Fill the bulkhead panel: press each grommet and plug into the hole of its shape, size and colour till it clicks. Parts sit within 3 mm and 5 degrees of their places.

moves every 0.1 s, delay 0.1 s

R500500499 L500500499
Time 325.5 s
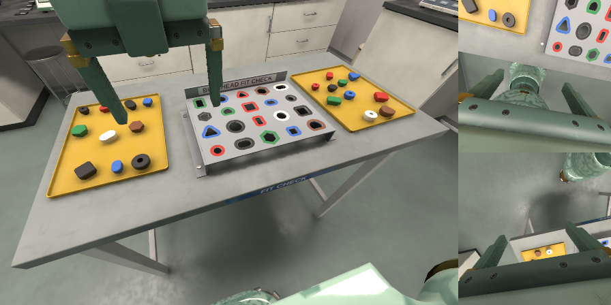C551 R632531298500600500404500471110e564496313 L482538300500600500595500530110e418489265 E483551

B501499500
B504495499
L500499500 B507489499
B510484499
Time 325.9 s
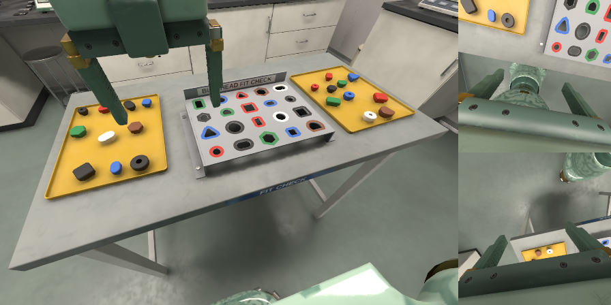C551 R632531298500600500404500471110e564496313 L482538300500600500595500530110e417489265 E483551

B514479498
B517476497
B519472497
B520469497
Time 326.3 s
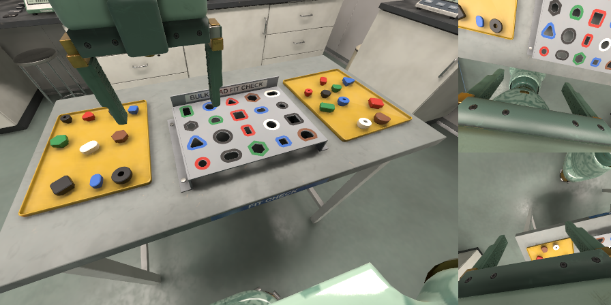C551 R632531298500600500404500471110e562496311 L482538300500600500595500530110e416489264 E483551

B522467497
B523466497
B523466496
R500499500 B523467496
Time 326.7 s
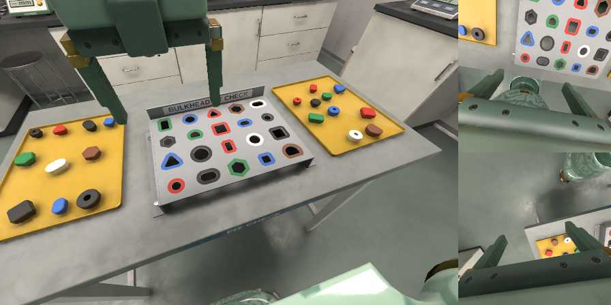C551 R632531298500600500404500471110e562496311 L482538300500600500595500530110e416489263 E483551

B523467497
B521469497
B519472497
B516476498
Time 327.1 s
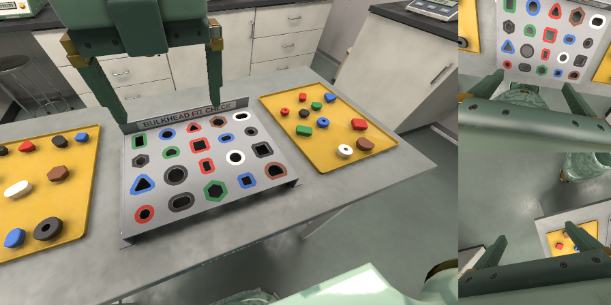C551 R632531298500600500404500471110e562496311 L481538300500600500595500530110e416489263 E483551

B513480498
B510485498
B507490499
B504494500
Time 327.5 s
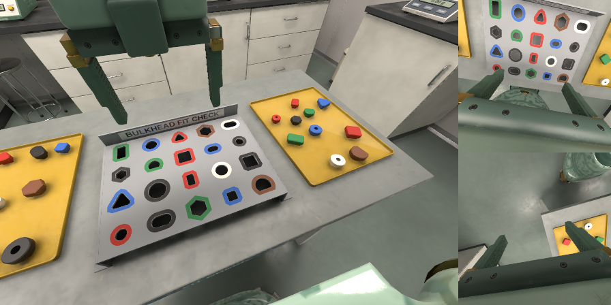C551 R632531298500600500404500471110e563496312 L481538300500600500595500530110e417489264 E483551

hold
hold
hold
hold
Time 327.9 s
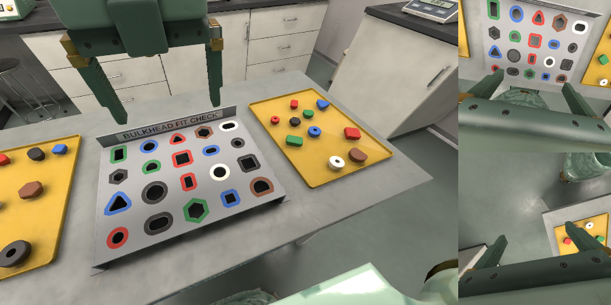C551 R632531298500600500404500471110e564496313 L482538300500600500595500530110e418489265 E483551

hold
E509509
E530529
E552550
E560557
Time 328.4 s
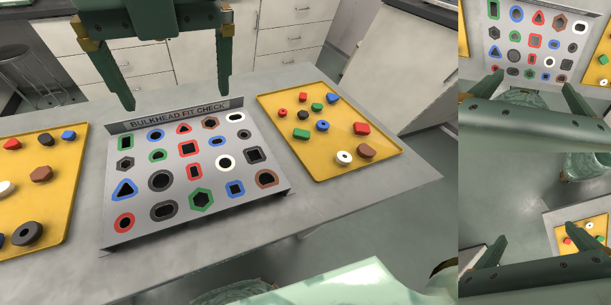C555 R636530289500600500403500477110e569495309 L486537302500600500597500523110e420488272 E487555

E545543
hold
hold
hold
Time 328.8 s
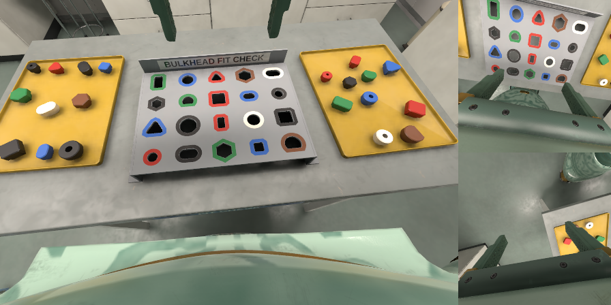C565 R644527266500600500400500496110e582492298 L499534306500600500600500505110e429485289 E497565

hold
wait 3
R500499498500501500500
R500499494498504500500
R500498488496508499500
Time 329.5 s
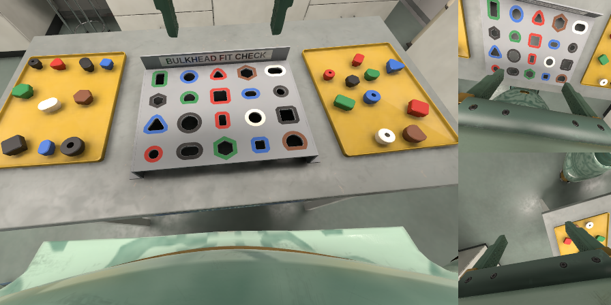C565 R645527265500600500400500498110e582492297 L500534306500600500600500504110e429485290 E498566

R501497482494513498500
R500495477491518498500e514517505
R498491472489523497500e516522506
R496488468486528494500e517526506
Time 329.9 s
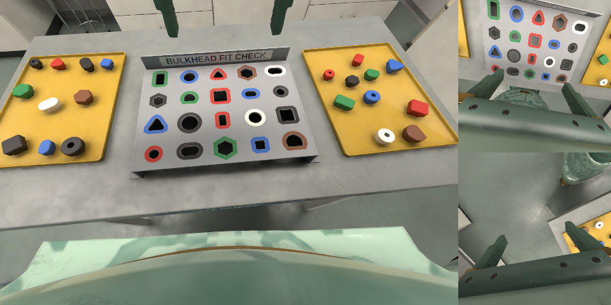C565 R644525256501599488402504521110e586497299 L500534306500600500600500504110e429485290 E498566

R493483466484532492500e521530505
R489477467482535489500e524533502
R485472469480539484500e526536499
R480467475478541479500e527539496
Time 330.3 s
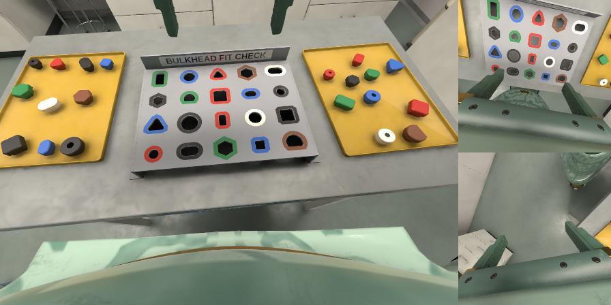C565 R640516242504593462427528562110e595509301 L500534306500600500600500504110e429485290 E498566

R474463482476542474500e529540491
R470461492475542469500e529542487
R466460504472542462500e529540482
R462463516470540456500e529540477
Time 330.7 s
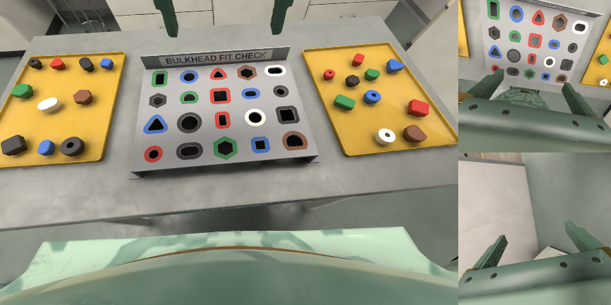C565 R628500237505569428498572569110e607527297 L500534306500600500600500504110e429485290 E498566

R460470529468534451500e529537471
R460479540465529446500e529533465
R460491548461525444500
R459504551460523452500
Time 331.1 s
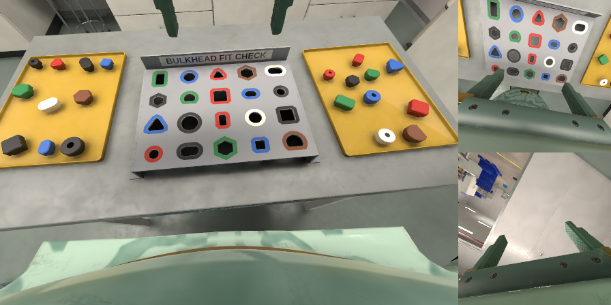C565 R611489252499521402579560512110e620543285 L500534306500600500600500504110e429485290 E498566

R451516554462531466500
R436533561473548473500
R433549557491548468500e516486472
R446554542505533461500e508479491
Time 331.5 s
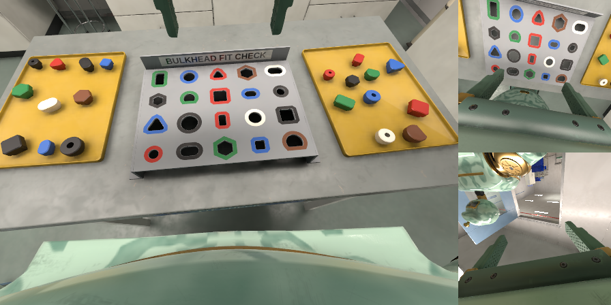C565 R586500277446486417584502445110e631549267 L500534306500600500600500504110e429485290 E498566

R463552530510522459500e503478501
R478551528511519460500e502479501
R491549528511518461500e502479499
R503546529511518463500e502480498
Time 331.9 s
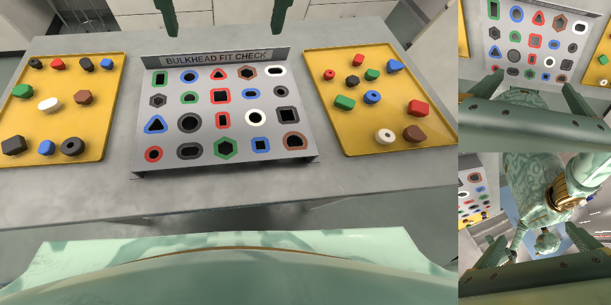C565 R573524291428536440551469420110e633540265 L500534306500600500600500504110e429485290 E498566

R513541530511518465500e502482497
R522536529511518467500e502484496
R528530527511517470500e502486495
R532524525510516472500e502488494
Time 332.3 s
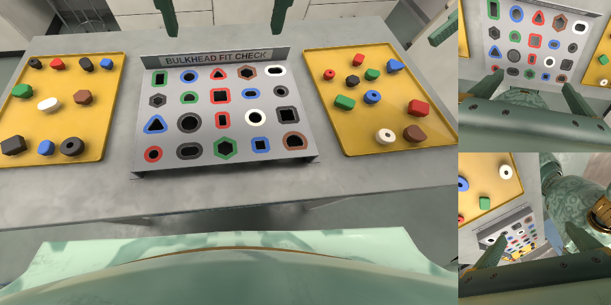C565 R580542304446576465509465407110e634532263 L500534306500600500600500504110e429485290 E498566

R534518523510515474500e501489496
R535513520510514476500e502490494
R533508517509512479500e502492494
R532504514508511481500e502493495
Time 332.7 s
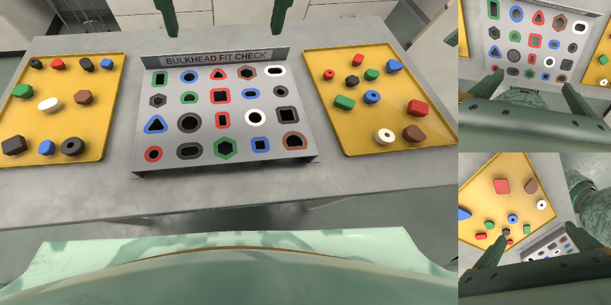C565 R595551313473595486477479405110e635528261 L500534306500600500600500504110e429485290 E498566

R528502512507509484500e501495496
R523500509506508487500e502497496
R519499506505506490500e501497497
R514498504504504492500e501498497
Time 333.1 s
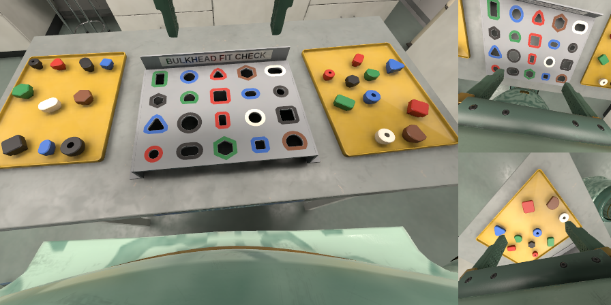C565 R607552318494600497461495408110e635526259 L500534306500600500600500504110e429485290 E498566

R509498503502503495500
R504499501501502498500
hold
hold
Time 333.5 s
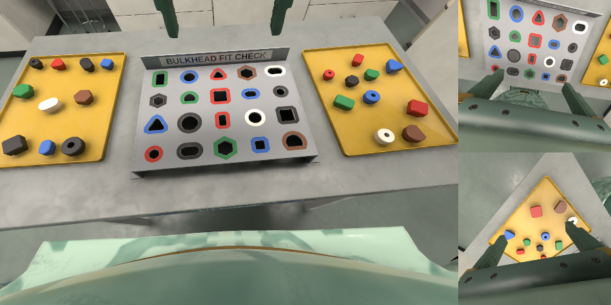C565 R611552319500600500457500410110e636526258 L500535306500600500600500504110e429485290 E498566

hold
hold
hold
R499499499
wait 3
R500504500500500500460 L491503498500504500460
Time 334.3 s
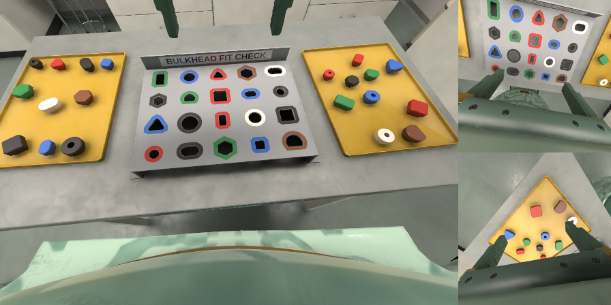C565 R610552319500600500457500410110e636526258 L500535306500600500600500504110e429485290 E498566

R500508499500500500460 L481508496500508500460
R500509499500500500460 L470512494500510500460
R500509500500500500480 L462515492500513500486
R500510500 L457517491500514500500
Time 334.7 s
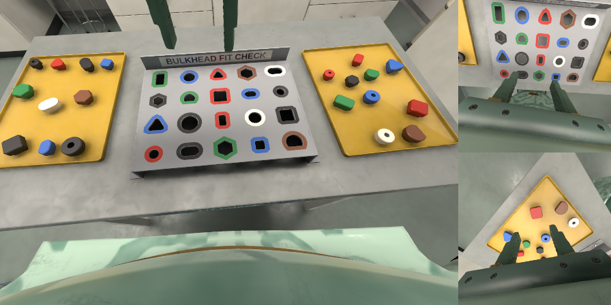C565 R610556319500600500457500410050e636527257 L490539305500600501600500491056e421488290 E498566

R500510499 L455519491499514500500
R499510499 L455519491499514501500e456526491
R500510500 L454519491500514501500e457529488
R500510500500500499500 L454519491500514501500
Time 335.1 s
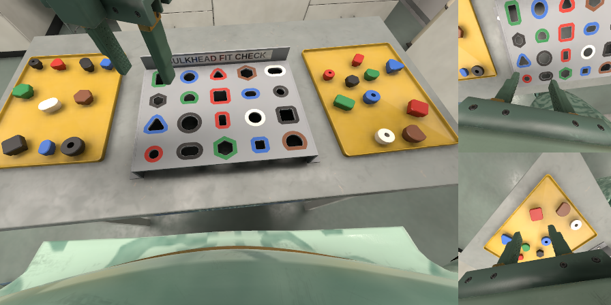C565 R610560319500600500457500410050e636528256 L470547301501600500595499470056e401498287 E498566

R500509499 L455519491499514501500
R500510499 L454519491499514501500
R500510500 L454520491500514500500
R500509499 L455521491500514500500
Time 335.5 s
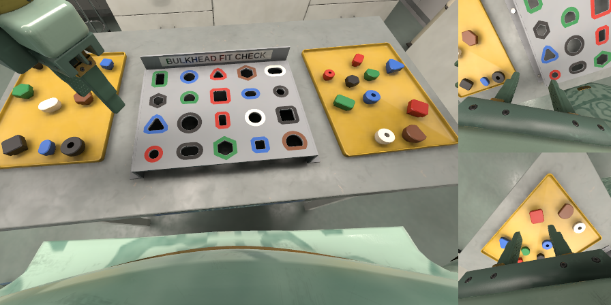C565 R610565319500600500457500410050e637529255 L450556297501600500587500450056e383511277 E498566

R500509499 L456522491499514501500
R501510500 L457523491499514501500
R500510500 L459525492500514501500
R500510499 L464526493500514501500
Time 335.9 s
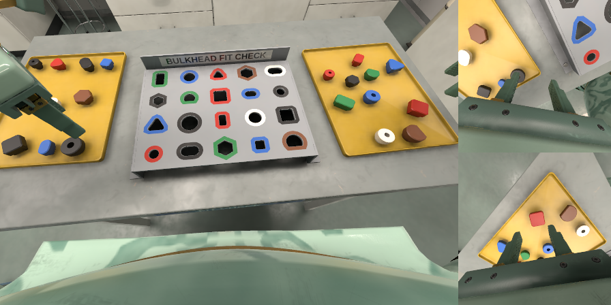C565 R611570319500600500457500410050e637531254 L428568293500600500573500431056e367526256 E498566

R500510499 L470526494500514500500
R500510500 L481521496500511500500
R500509500 L491515498500507501500
R501506500 L497508500500504501500
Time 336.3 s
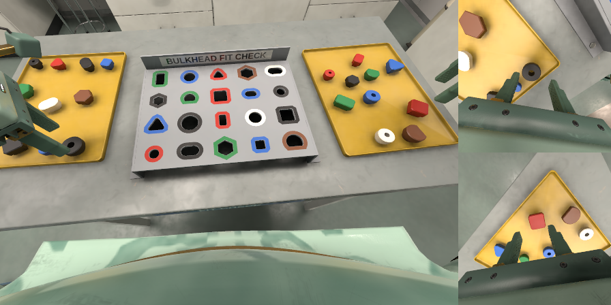C565 R611574319501600500457500410050e637531254 L420577292500600500561499421056e364531246 E498566

hold
hold
hold
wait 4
L500501500
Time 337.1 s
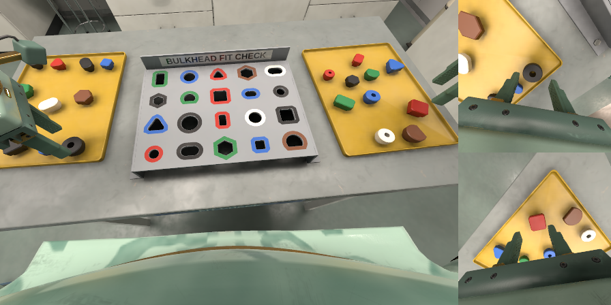C565 R611575319500600500457500410050e637532254 L419578292500600500559500419056e364531246 E498566

L500502502
L499504502
L499507502
L500511501
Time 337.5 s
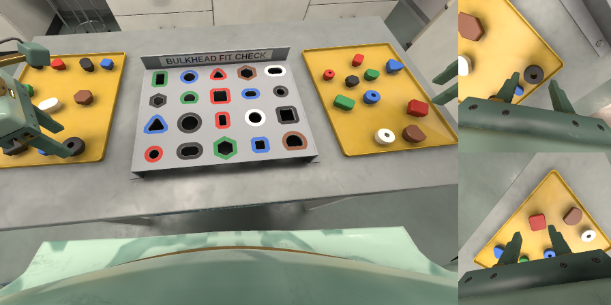C565 R611575319500600500457500410050e637532253 L419579293500600500559500419056e364532246 E498566

L500513500
R501500500 L500511499
L500508499
L500504500
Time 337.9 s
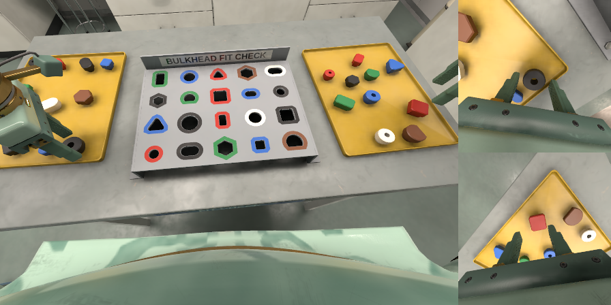C565 R611575319500600500457500410050e637532253 L419585293500600500559500419056e364533246 E498566

R500499499
hold
L500500499501500500460
L500500499501500500460
L500500500500500500460
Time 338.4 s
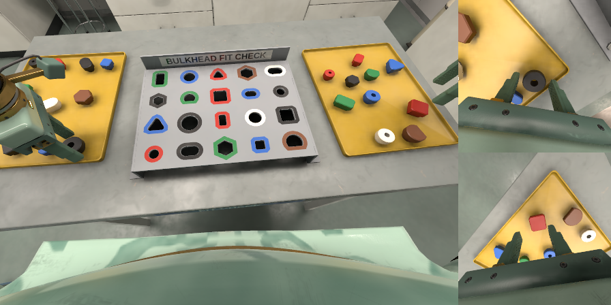C565 R611575319500600500457500410050e637532253 L419586293500600500559500419039e364534245 E498566

L500500500500500500490
L500500500500500500490
L500500500500500500490
L500500500500500500490
hold
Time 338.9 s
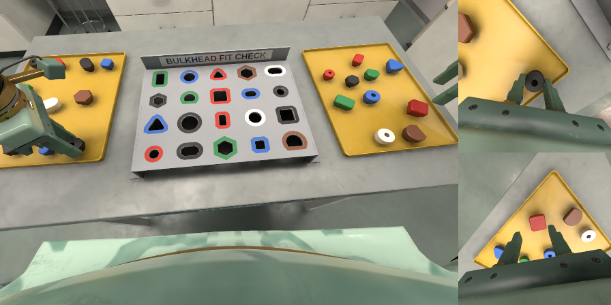C565 R611575319500600500457500410050e637532253 L419586293500600500559500419033e364534246 E498566

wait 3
L500489500
L503477500
L511466501
L520461503
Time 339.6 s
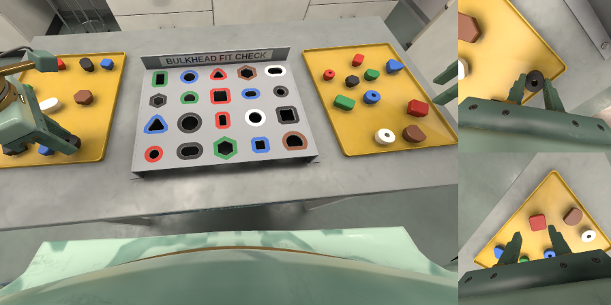C565 R611575319501600500457500410050e637532253 L420581293500600500559500419033e364532246 E498566

R500500500 L533470506
L545482508
L551492508
L553497508
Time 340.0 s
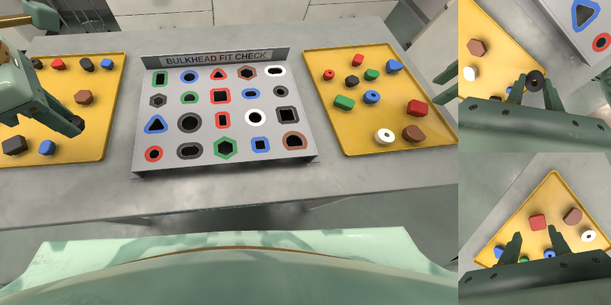C565 R611575319501600500457500410050e637532254 L433568296499600500559501419033e370526263 E498566

L553500508
L554500509
L554500509
L553501508
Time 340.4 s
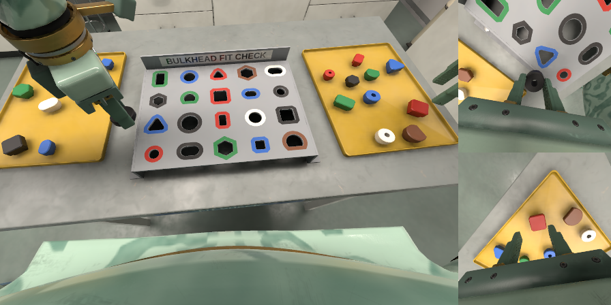C565 R611575319501600500457500410050e637532253 L457567300499600500559500419033e387521285 E498566

L548506507
L540510506
L525512504
L511511502
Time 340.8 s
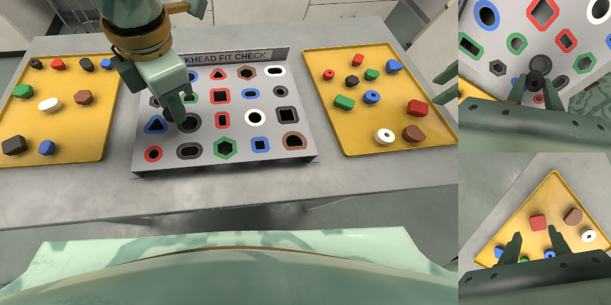C565 R611575319501600500457500410050e637532253 L478569303499600500559500419033e406519298 E498566

L503507501
hold
L500500499500500500490
L500500499500500500490
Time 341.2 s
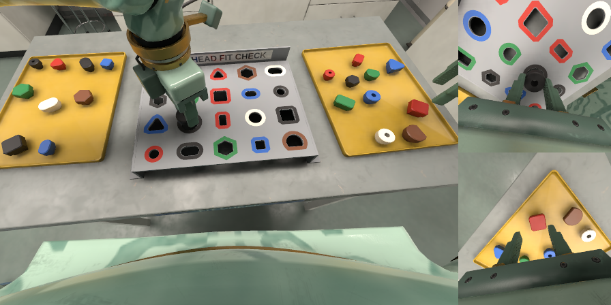C565 R611575319501600500457500410050e637532253 L481573304500600500559500419036e408521299 E498566

L500499499500500500490
L500499500500500500490
L500500500500500500490
hold
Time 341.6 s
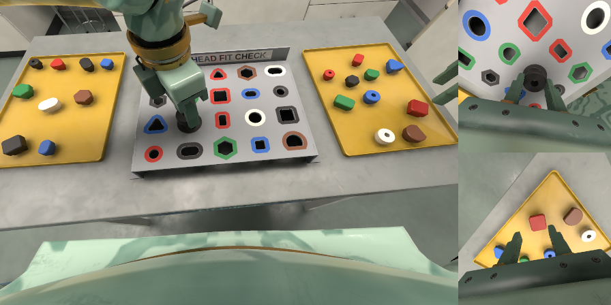C565 R611575319500600500457500410050e637532253 L481573303500600500559500419039e408521299 E498566

hold
L500499499
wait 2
L500499499
hold
L500499499
hold
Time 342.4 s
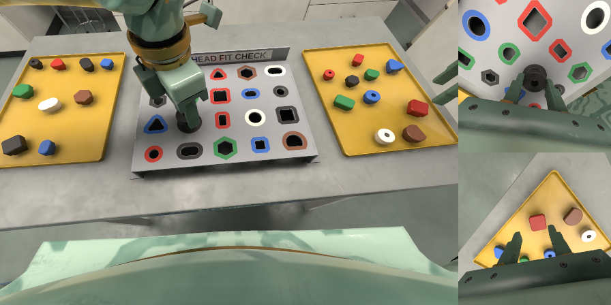C565 R611575319500600500457500410050e637532253 L481573303500600500559500419040e408521299 E498566

hold
R500501498 L500502499
R499503496 L500504499
R499507495 L500506499
R499511495 L500507499
R500516497500501500500 L500509500
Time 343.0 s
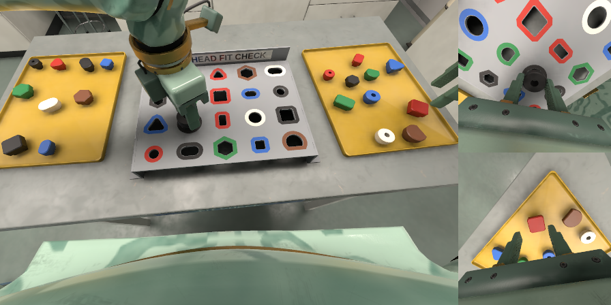C565 R611577318500600500457500410050e638532252 L481574303500600500559500419040e408522300 E498566

R500519499 L500511500
R500516499 L500512499e498512501
R500512499501500500500 L500511499e498512501
R500507500 L500508499500500500500e500508501
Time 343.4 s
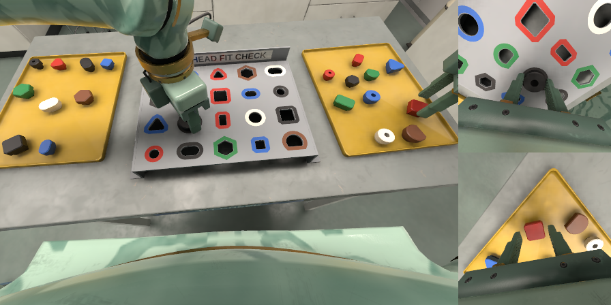C565 R611585317501600499456500410050e638533251 L481578304500600500559500419040e408525300 E498566

R500503501500500500460 L500503499
R500500501500500500460 L500499499
R500499500500500500465 L500496499
hold
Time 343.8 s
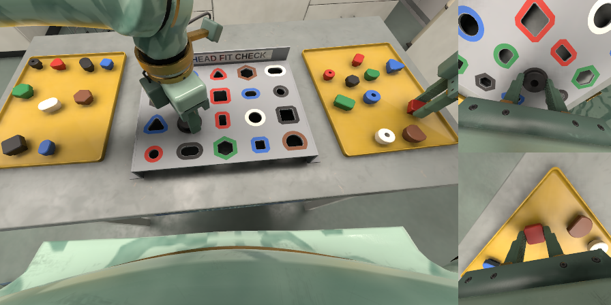C565 R611586317501600500456500410032e638533251 L481577303500600500559500419040e408525300 E498566

hold
hold
L500496499500500500511
hold
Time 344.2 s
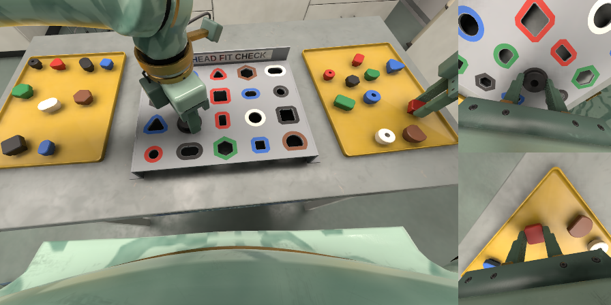C565 R611586317501600500456500410032e638533250 L481577303500600500559500419042e408525300 E498566

hold
hold
R499494500 L500496500
R498483499 L500487499
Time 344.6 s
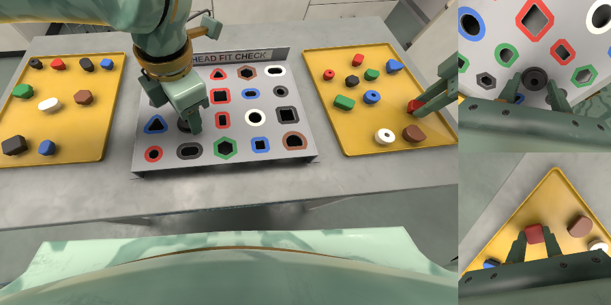C565 R611586317501600500456500410032e638533251 L481576303500600500559500419051e408524300 E498566

R494472499500499500500 L493482503500499500500
R486463499500497500500 L480482510500497500500
R473464500500495500500 L468486516500495500500
R461474500500494500500e495491521 L462493519500494500500
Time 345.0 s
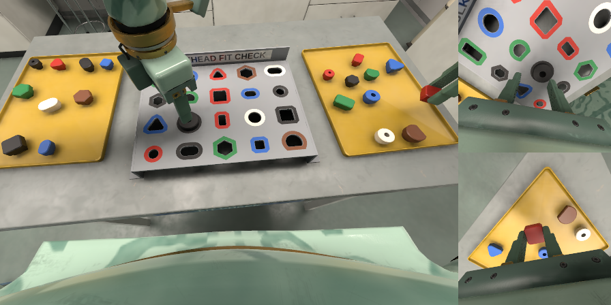C565 R606573317500600501459501409032e637532253 L475569306500600501561500421051e404520297 E498566

R454486500499494500500 L461498521500493500493
R452495501499494501500 L461499521500492500500
R450500501500493501500 L461500520500492501500
R450500500500493501500 L461500520500493501500e480509484
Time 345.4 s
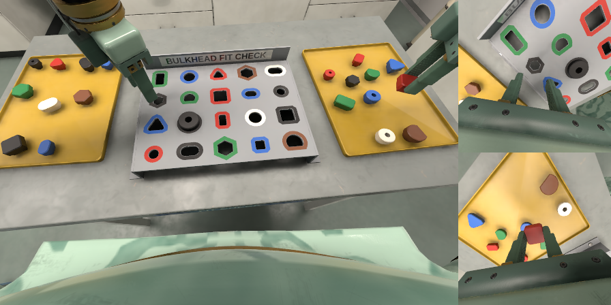C565 R586568317501600500468500405032e634529264 L458568315501600500570500429044e392521289 E498566

R450500500500494501500 L461500520500492500500
R450500500500494501500 L461500520500492500500
R451500500500493501500 L462500521500493501500
R451500500500493501500 L462499521501493501500
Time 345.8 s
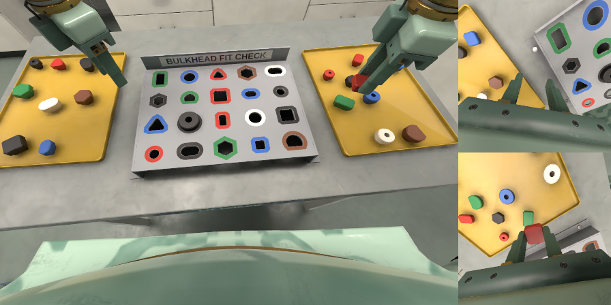C565 R564568318501600500478500402032e625528279 L440568325501600500578499437044e383525282 E498566

R450500501500494501500 L461499520501492501500
R450499501500494501500 L461500520500492500500
R450499500500493501500 L461500521500492500500
R451500500500493500500 L462499520501493501500
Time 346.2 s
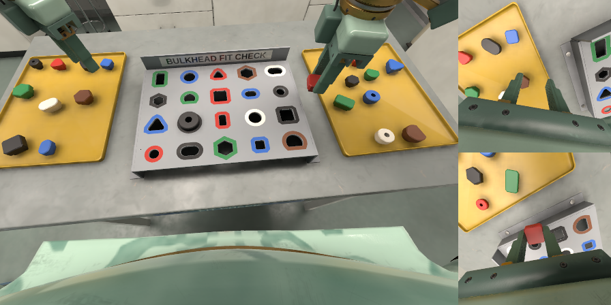C565 R542568318500600500488500401032e611528295 L423568334501600499585499447044e379526278 E498566

R451500500500494500500 L462499520501493501500
R451500500500494501500 L461499521501492500500
R451500500500493501500 L461500521501492500500
R451500500501493501500 L462501520501493501500
